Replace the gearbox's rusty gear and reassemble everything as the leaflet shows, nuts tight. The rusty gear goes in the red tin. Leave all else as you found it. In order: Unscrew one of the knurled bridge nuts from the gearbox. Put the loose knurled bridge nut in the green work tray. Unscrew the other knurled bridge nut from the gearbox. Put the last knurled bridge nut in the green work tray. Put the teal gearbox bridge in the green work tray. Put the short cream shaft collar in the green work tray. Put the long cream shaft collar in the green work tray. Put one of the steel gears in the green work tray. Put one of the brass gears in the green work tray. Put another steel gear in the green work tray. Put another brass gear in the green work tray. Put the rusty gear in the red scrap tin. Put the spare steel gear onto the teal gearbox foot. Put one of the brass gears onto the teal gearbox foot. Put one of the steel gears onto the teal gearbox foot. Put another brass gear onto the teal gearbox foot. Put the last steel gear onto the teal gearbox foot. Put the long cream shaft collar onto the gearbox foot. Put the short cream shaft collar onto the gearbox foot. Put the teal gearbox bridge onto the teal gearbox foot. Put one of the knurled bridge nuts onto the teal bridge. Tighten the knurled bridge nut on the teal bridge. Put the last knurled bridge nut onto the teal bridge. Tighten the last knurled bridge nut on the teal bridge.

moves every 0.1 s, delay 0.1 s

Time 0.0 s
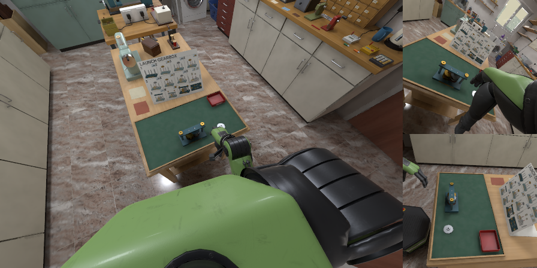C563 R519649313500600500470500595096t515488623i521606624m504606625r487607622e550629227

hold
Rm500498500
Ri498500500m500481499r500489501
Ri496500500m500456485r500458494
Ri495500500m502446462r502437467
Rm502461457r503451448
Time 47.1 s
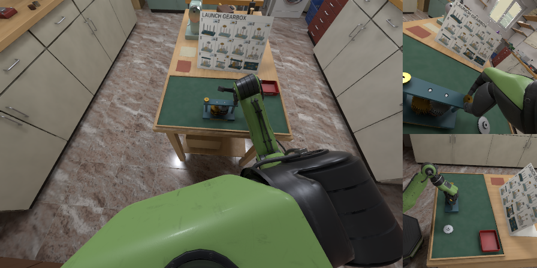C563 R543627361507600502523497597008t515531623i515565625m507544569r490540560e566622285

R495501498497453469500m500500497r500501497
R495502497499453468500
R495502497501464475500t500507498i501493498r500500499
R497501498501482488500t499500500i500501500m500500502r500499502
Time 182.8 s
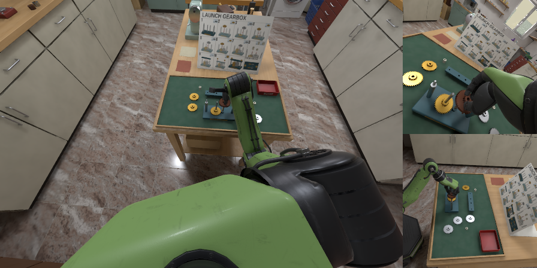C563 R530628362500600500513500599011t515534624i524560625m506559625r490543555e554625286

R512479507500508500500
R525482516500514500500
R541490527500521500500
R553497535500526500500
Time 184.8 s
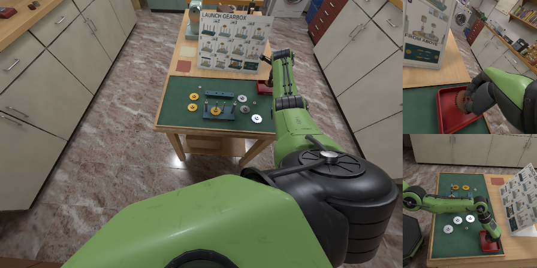C563 R601640410500600500572500569011t515534624i524560625m506559625r490543555e573590319

hold
hold
hold
R500507500500499500500
R500515500500498500500
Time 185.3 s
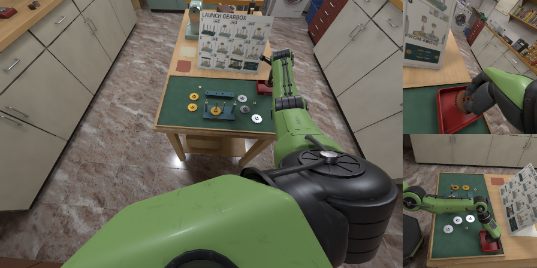C563 R601641410500600500572500569011t515534624i524560625m506559625r490543555e572591319

R500519500500497500500
R500518501500497500500
R500514500500497500500
R500510500t501509497i499494498m500496498
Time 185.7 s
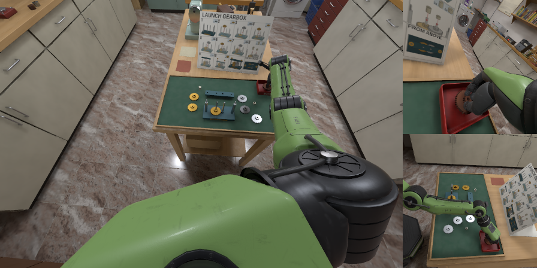C563 R601648410500600500570500572011t515534624i524560625m506559625r490543555e571591319

R500505500t500503499i500498499m500499499
Rt500499500i500501500m500501500
Rt500498500i500502500m500502500
Rt500497500i500503500m500503500
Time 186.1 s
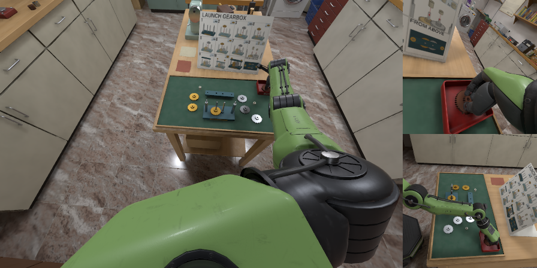C563 R602651410500600500569500573013t515532624i524561625m506560625r490543555e570590320

Rt500497500i500504500m500504500
hold
Rm500503500r500499504
Rr500499505
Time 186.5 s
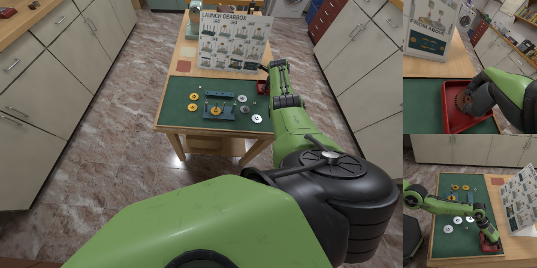C563 R602651410500600500569500573020t514529624i524565625m506564625r490543555e571590320

Rr500499505
Rt501499500r500499505
Rr500499505
Rr500499504
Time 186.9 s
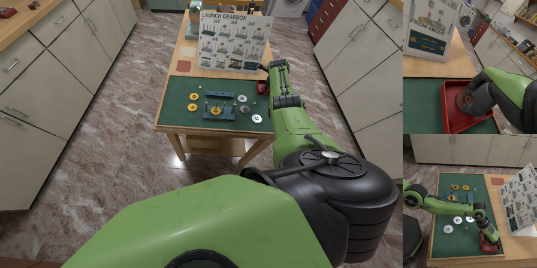C563 R602651410500600500569500573022t515529624i524566625m506566625r490541562e571590320

R500500500
hold
R500495500
R500487500500502499500
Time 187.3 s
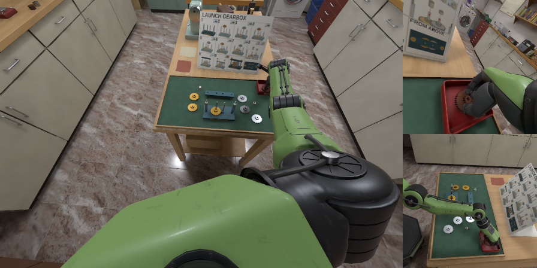C563 R602651410500600500569500573023t515528624i524566625m506566625r490540566e571590320

R500482499500503500500
R500481499500503500500
R497484493500505500500t500498500i500502500m500502500
R490488479500509500500
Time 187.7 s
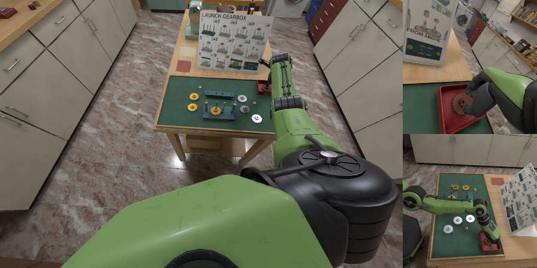C563 R602644410500600500572500570023t515528624i524566625m506566625r490540566e572591319

R483493465500512500500t500499500
R478497454500514500500
R475500447500514500500
R471501441499513500500
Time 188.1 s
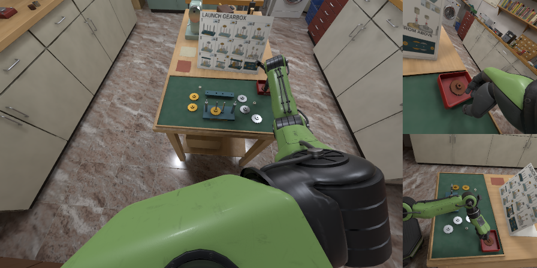C563 R594641394500600501583499556026t515526624i524567625m506568625r490540566e577602307

R469501436499513500500
R468501434499510501500
R469501437499506501500
R474501448
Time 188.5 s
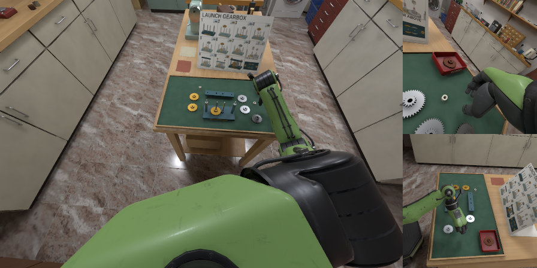C563 R583641367501600501591499542026t515526624i524567625m506568625r490540566e584611290

R481501463
R489501481
R495501494
hold
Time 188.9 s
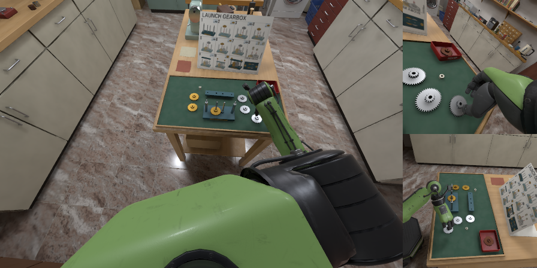C563 R576641353500600501591499541026t515526624i524567625m506568625r490540566e587615279

R499500501499499500500
R500500500
R500500500500500500500
hold
hold
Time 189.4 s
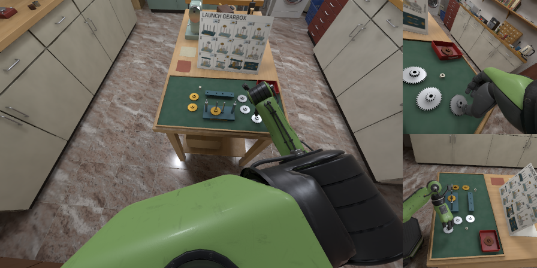C563 R576641353500600500591500542026t515526624i524567625m506568625r490540566e586615280

R501509501500497500500t500502500i500498500m500499500
R502517501500495500500t500507499i499496499m500497499r500500499
R501522500500493500500t500502500i500498500m500499500r500500501
R500521500500492500500t500499500m500499500r500500501
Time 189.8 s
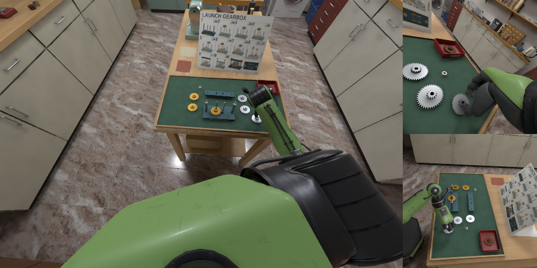C563 R577646354500600500589500546020t515530624i523565625m506566625r490540565e587615278

R500517500500493500500
R500511500500495500500t500502500i500496500m500497500
R499505500i500495500m500496501
Rt500503501i500494500m500496501
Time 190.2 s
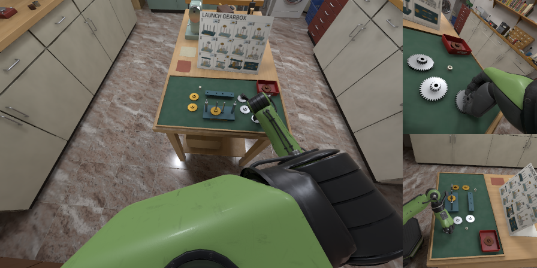C563 R577652354500600500584500554019t515530624i524563625m506564625r490540566e587616274

Rt500503501i500496500m500495500
Rt500504500i500500499m500494499
R500501499500500500500t500506499m500499499
Rt500507499
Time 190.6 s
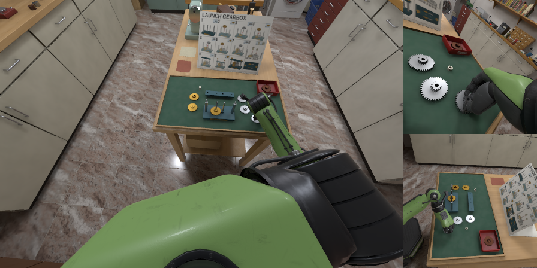C563 R577652354500600500584500554014t515532625i524561625m506560626r490540566e587616274

R500501500t500504499i499497500m500497499
Rt500508498i499494499m500493498r500500498
Rt501513496i498491498m500490497r500500497
Rt502514495m500490496r500500497
Rr500500497
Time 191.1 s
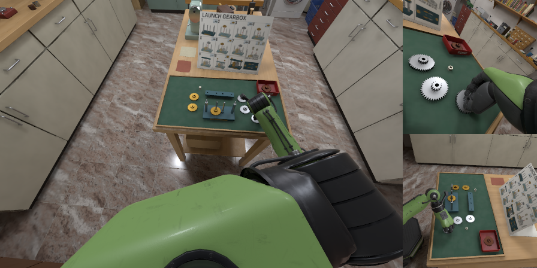C563 R577652354500600500584500554011t515534625i524561625m506560626r490540565e587616274

R500498500500501500500m499492496r500500497
R500492500500504500500r500500497
R500480500500508500500
R500468500501510499500m500493497r500501497
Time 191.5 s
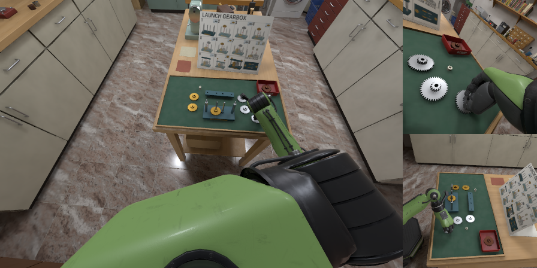C563 R577651354500600500585500552010t515534624i524561626m506559625r490540561e587616274

R499456499502501496500
R496449499503489493500
R488449500504479492500t500513495i499492497r500501498
R477456501503475493500
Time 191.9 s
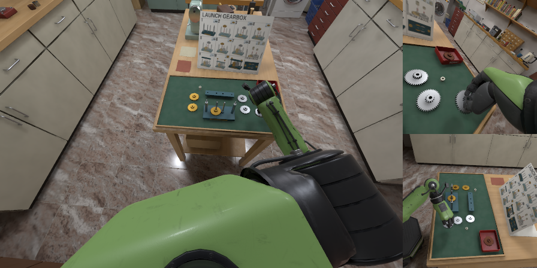C563 R576634354505600503585494552010t516535624i524561626m506559625r490541558e589613279

R461472506500475499500
R447489511496476504500
R439498514493475506500
R437499514493473506500
